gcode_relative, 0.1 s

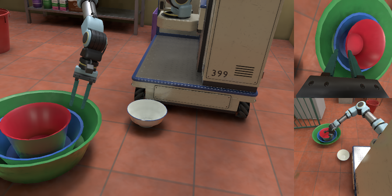R 729 -422 189, 34 -19 -92, 25 -93 29, 32. Camera 1549 -41 724, -86 -13 -49, -18 98 6

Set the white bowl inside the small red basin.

G91 G1 X-20.0 Y10.8 Z-1.4 A2.3 B0.0 C-2.0 S31.7
